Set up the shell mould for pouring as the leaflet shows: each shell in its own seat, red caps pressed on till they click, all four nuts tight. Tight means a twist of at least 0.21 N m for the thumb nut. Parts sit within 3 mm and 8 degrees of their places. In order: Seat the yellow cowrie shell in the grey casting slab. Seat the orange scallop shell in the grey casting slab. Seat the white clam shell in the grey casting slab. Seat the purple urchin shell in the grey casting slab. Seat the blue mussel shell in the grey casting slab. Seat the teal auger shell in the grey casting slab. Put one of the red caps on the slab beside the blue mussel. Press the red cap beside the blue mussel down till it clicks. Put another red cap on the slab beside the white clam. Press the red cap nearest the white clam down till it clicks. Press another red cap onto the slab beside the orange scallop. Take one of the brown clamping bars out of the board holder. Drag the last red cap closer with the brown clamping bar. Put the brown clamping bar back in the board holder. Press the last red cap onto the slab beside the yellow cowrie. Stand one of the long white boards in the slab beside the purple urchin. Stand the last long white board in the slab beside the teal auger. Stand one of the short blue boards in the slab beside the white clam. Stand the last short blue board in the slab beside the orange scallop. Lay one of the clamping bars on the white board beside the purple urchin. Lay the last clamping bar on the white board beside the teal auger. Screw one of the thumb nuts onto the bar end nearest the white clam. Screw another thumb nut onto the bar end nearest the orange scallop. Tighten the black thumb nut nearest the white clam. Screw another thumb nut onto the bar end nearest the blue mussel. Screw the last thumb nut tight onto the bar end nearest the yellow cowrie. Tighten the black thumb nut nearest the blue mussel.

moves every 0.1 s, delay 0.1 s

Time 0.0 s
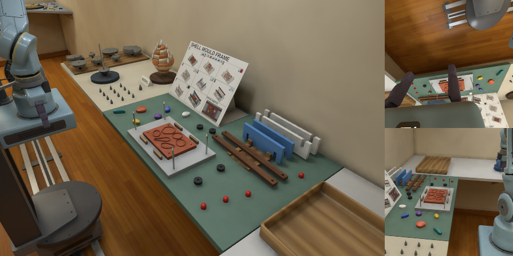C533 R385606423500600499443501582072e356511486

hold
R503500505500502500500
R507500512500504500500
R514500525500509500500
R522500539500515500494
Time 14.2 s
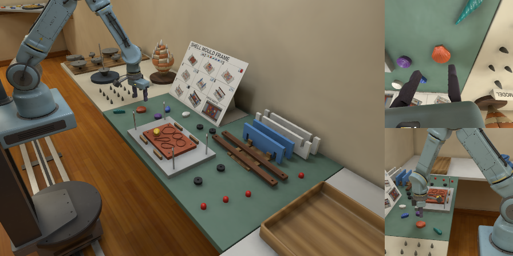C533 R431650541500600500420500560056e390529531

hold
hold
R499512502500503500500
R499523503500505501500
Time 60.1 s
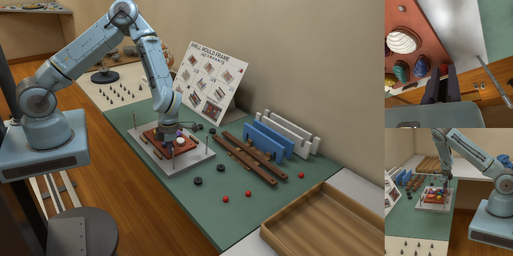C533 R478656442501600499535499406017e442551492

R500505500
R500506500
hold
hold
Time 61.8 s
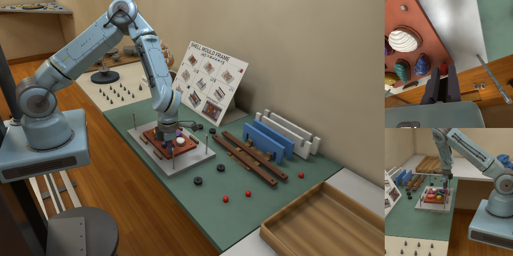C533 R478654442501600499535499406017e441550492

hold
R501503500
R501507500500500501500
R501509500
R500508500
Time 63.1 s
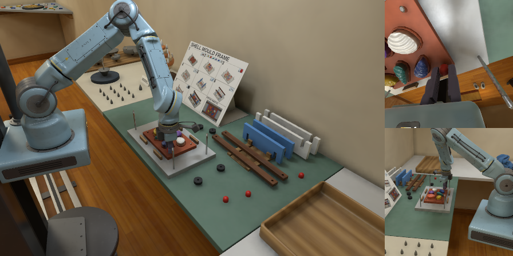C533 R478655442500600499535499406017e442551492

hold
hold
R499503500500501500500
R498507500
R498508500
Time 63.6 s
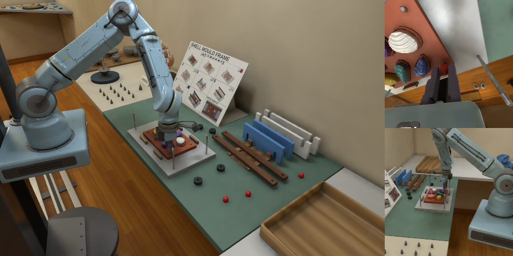C533 R478655442500600499535499406017e442551492

R499507500
R499505500
hold
R499501499499500500500
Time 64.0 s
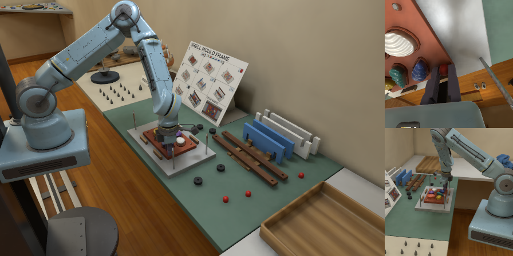C533 R478657442500600499535499406017e443552492

hold
hold
R500500500500500500500
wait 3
R499501500501500501510
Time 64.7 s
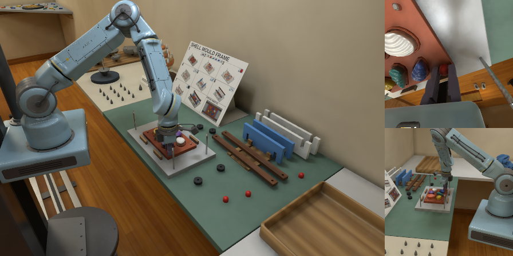C533 R478657442501600499535499406017e443552492

R499500500501500501504
R500496500
R500491500
R500489501
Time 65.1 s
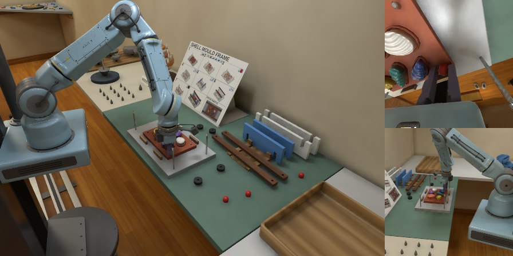C533 R478657442500600499535500406021e443552492

R499490503
R498494507
R497498509500500500479
R498501506
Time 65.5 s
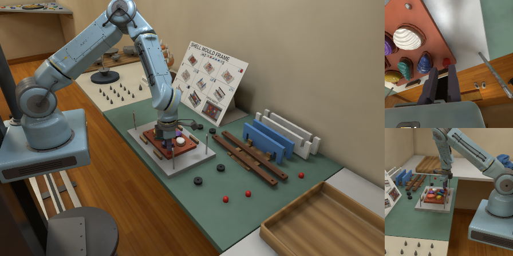C533 R477653443500600500535500406021e440549493

R500503503
R501505501
R500506500
R500507500
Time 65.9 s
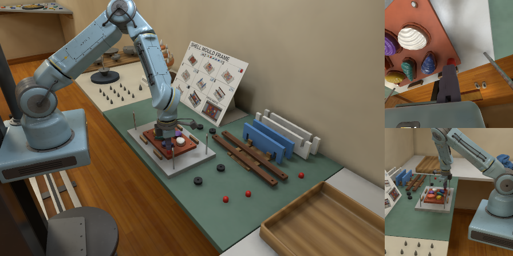C533 R477654445500600500535500406000e440549494

R500509500
hold
hold
hold
R501499499500500501510
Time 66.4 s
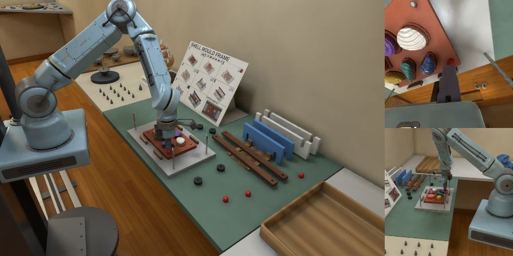C533 R477654445501600500534499406000e440549494

R504491497500500500509
R514490490501501498500
R526494482501503496505
R540499472501505495500
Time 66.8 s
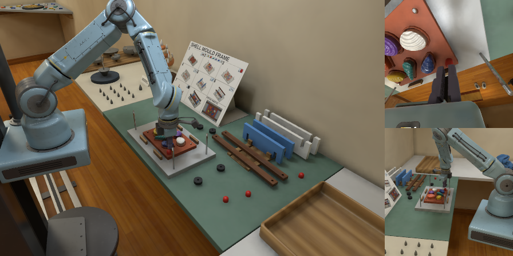C533 R479651443501600500534500406008e440549493

R548500466501506494504
R552500463502506493500
R553500463502506492504
R552500462501506492500
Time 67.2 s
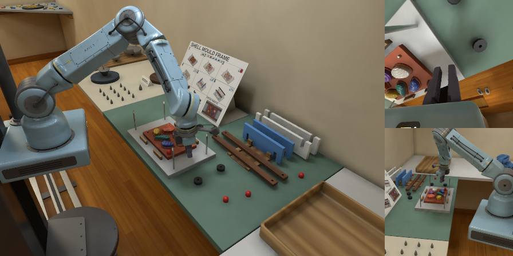C533 R499651430509600502526499404014e450556481

R553500461501506492504
R553499461501506492500
R552499462501506493500
R550499464501506493500
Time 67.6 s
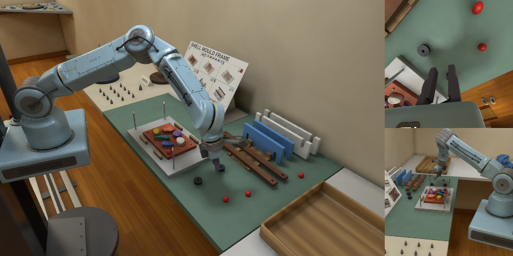C533 R522651413520598502517499402022e459568465

R546499466501506493500
R535499474501504494500
R523499483501503496503
R512499492
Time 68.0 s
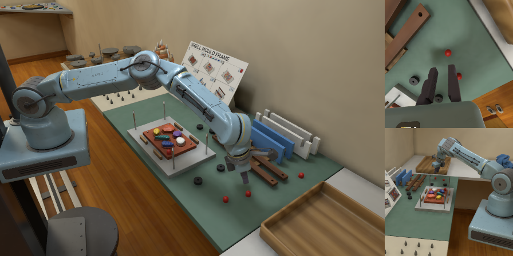C533 R541651400528596502510499400022e464582447

R504500497500500498500
hold
hold
hold
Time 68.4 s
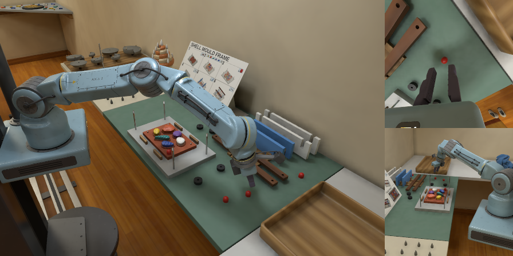C533 R543651398531595502508500400025e464585444

hold
hold
hold
R501499499
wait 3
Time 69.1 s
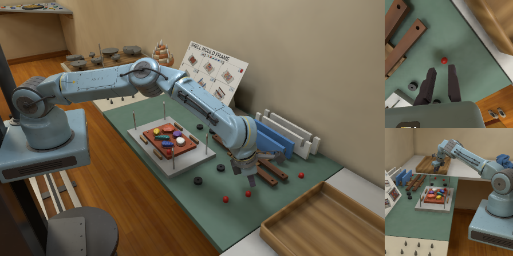C533 R544651398531595502509500400025e464585444

R499512504
R498523506
R499529505
R499529502
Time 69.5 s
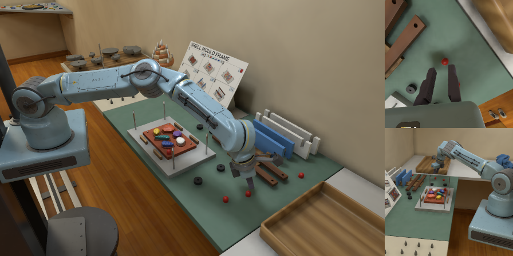C533 R543656399531595502509500400025e464586445

R500523501
R500515500
R500506499
R500502499
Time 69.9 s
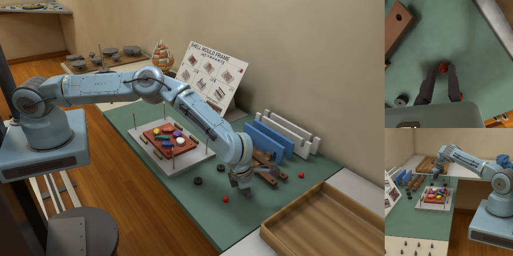C533 R543666400531595502509500400025e465592445

hold
R500500500500500500475
hold
hold
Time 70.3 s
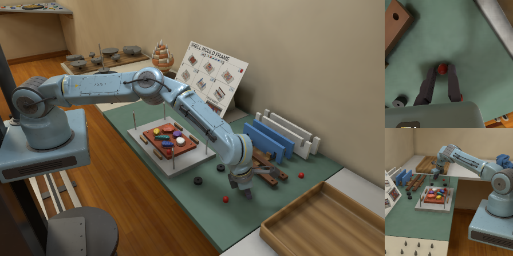C533 R543666399531595502509500400022e465592445

hold
hold
hold
R500492501
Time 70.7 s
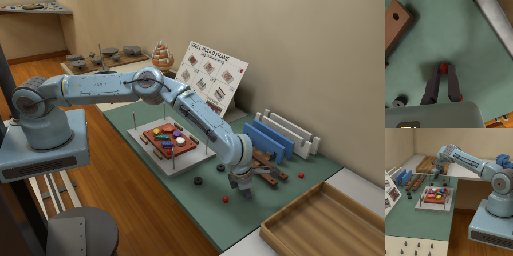C533 R543666399531595502509500400016e465592445

R498481503
R491467512500499500500e497472518
R483457522500497501500e492459531
R475452535500495501500
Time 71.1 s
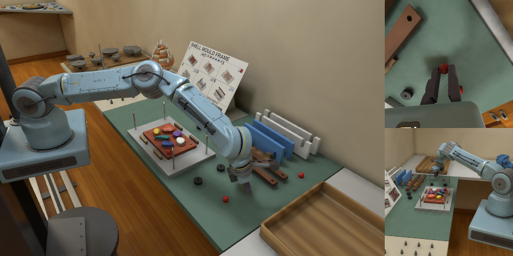C533 R542658401531595503509500400016e465585448

R468454542500494501500
R463460548500494501500
R460468551500493501500
R459480553500493501500
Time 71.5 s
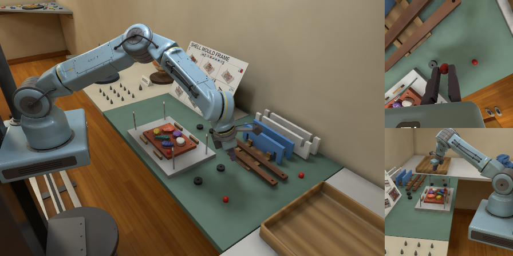C533 R529639418531595505517499401016e456562466

R459492552500493501500
R459499552499493500500e468472537
R459502551500493500500e468476535
R464510545500493501500e475484527
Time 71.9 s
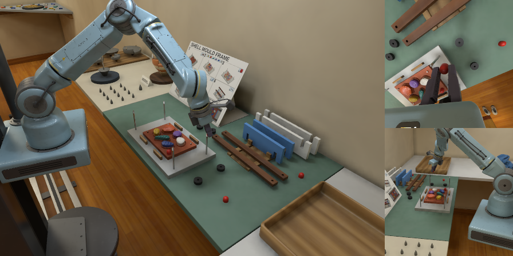C533 R511633440531595507527499404016e441545483

R471519536500495501500
R482530523500497501500
R492536510
R498533503
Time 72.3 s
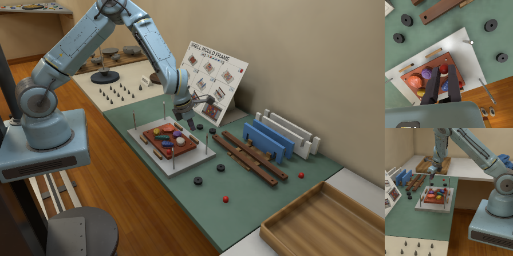C533 R499641456529595509534499406016e435542492

R499521501
R499510500
hold
hold
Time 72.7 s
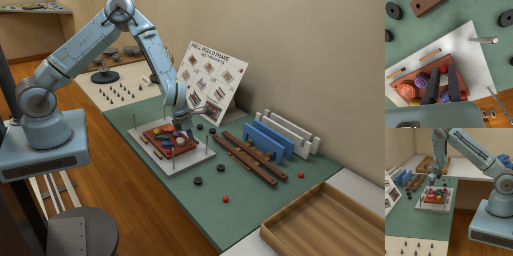C533 R498651456529595510535499406016e439547492

hold
R500505500500499499500
R500511500
R499512499
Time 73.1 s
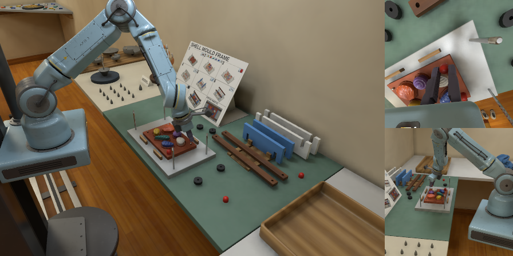C533 R498653456530595510535499406016e439548492

R499509500
R500507500
R501505500
R500502500
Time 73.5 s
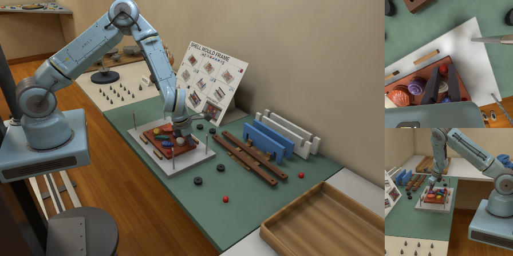C533 R498657456530595510535499406016e442550492

hold
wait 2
R500500500500500500510
R500501500500500500504
hold
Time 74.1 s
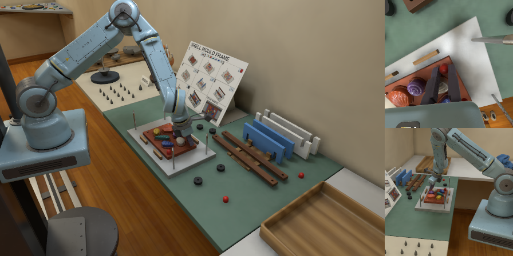C533 R498657456530595510535499406018e442551492

R500500500
R500497500
R500493499
R500490500499500504500e496500507
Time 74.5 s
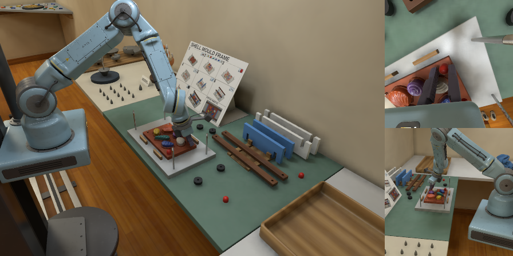C533 R498657456530595510535499406021e442550492

R500490502497500512500e498508515
R499493505494500518500e501515519
R497498506493500519500e504520519
R497502507494500516479
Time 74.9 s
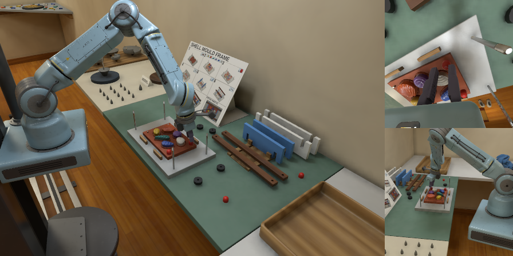C533 R498652457515599505536500407021e441553497

R498503504
R499504501499500502500
R500505499
R501507500
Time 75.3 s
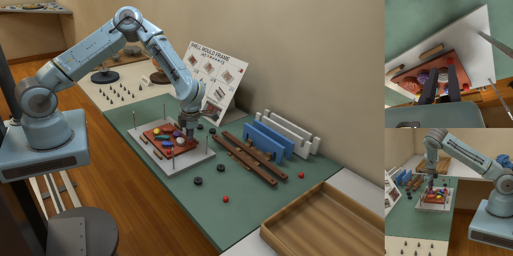C533 R497653459501600500535500407021e442558501

R500508500
hold
R500508501
hold
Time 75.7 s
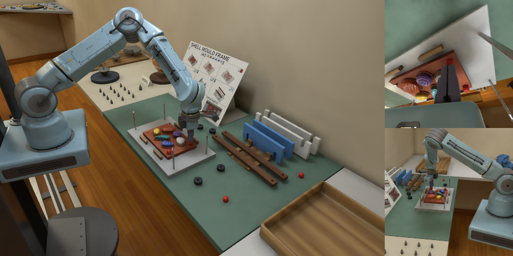C533 R497654459501600500536499407000e443559501

hold
R500499499500500501503
R502491497500499501500
R506489488500497500500
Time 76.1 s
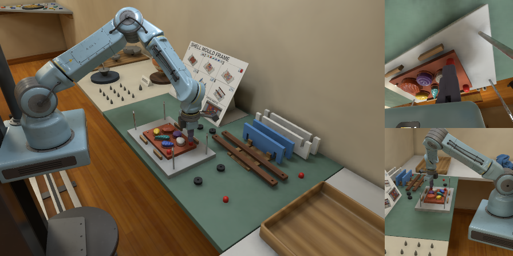C533 R497654459500600500535500406000e442559501

R510494477500495499506
R517499463501492499500
R522500454501490500504
R524500448500488500500
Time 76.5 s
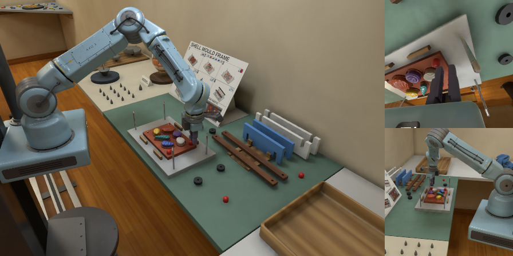C533 R501651450501600500543500410010e446558493

R524500448500488499504
R524499447500488499500
R525499447500488500504
R525500446500488500500
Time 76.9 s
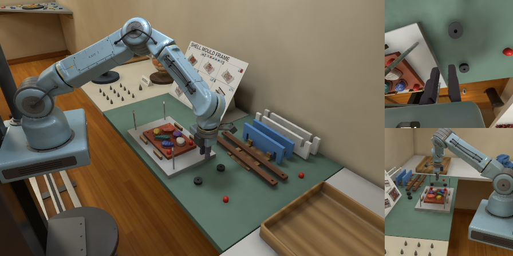C533 R512651427500600500558500419018e455563473

R524500447500489499500
R523500450500490499500
R521500455500490499500
R515500466500492499500
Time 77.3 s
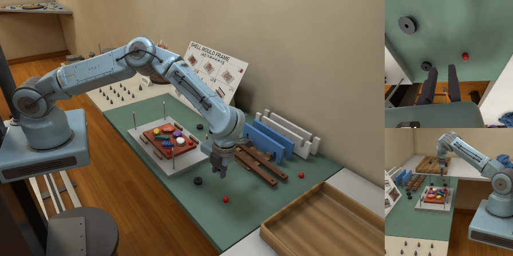C533 R522651404500600500571500430022e461573450

R509500478500495499503
R505500491
hold
hold
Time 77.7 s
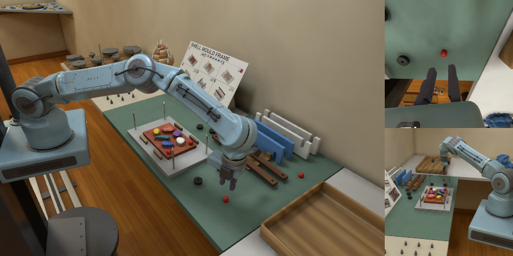C533 R527651394500600500577500436025e462580439

R500500500
hold
hold
R499511501
R498522502500500501500
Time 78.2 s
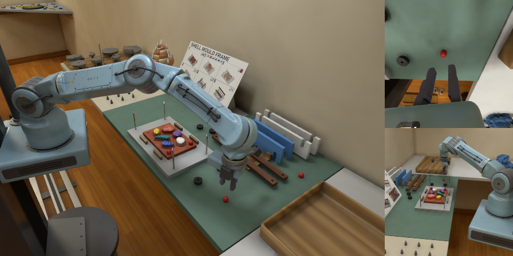C533 R527651394500600500577500436025e462580439

R499529502
R500528501
R499522500
R500515500
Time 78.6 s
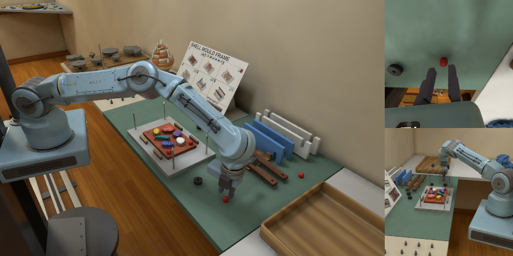C533 R527662394499600500577500436025e463586439

R500507500
R500503500
hold
R500500500500500500475
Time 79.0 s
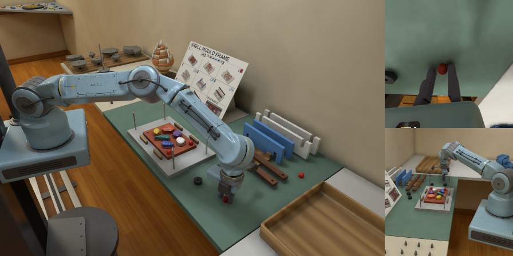C533 R527666394500600500577500436025e464588438

hold
hold
hold
hold
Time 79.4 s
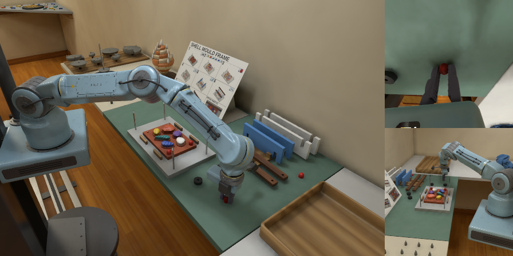C533 R527666394500600500577500436017e464588438

hold
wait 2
R500491501
R498481503
R493468513500498500500
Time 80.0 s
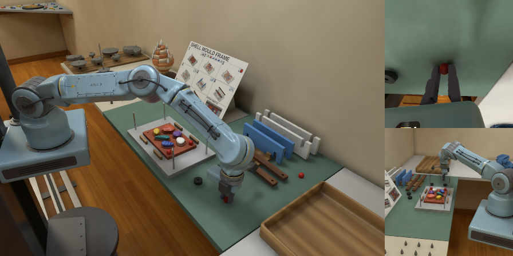C533 R527665394500600500577500436017e464587439

R487462526500496500500
R479469541499493500500e489455545
R473482551499492500500
R471493557500491501500
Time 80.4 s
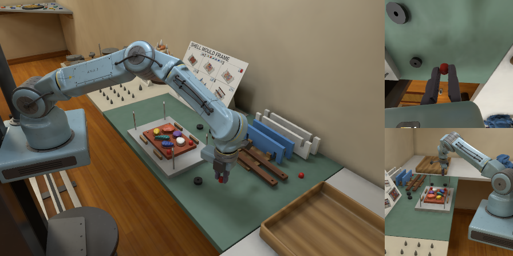C533 R521651404501600500581499441017e460570451

R469497558500491501500
R469500558500491501500
R468501560500491501500
R469501559500491501500
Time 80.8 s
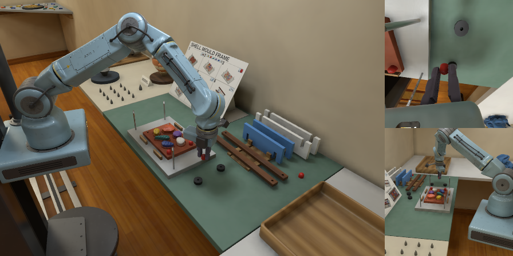C533 R508649429501600499588499452017e452555471

R469501559500491500500
R469500558500491500500
R469500557500490501500
R469500557500491501500
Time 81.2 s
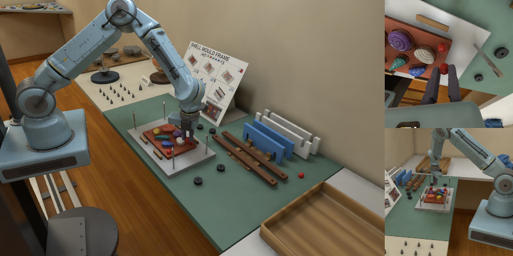C533 R494649454501600499593499464017e440546487

R469500557499491500500
R470500556499491500500
R472501551500492500500
R479505539500494500500
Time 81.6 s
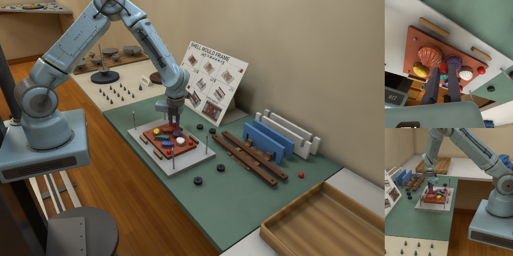C533 R481649479501600498597499477017e427540501

R486510526500496501500
R494509512
R498503503
hold
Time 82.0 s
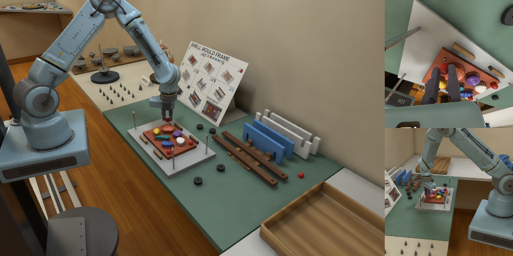C533 R475652492500600498599499484017e422540507

R500500500
hold
R501505501500499499500
R503509502
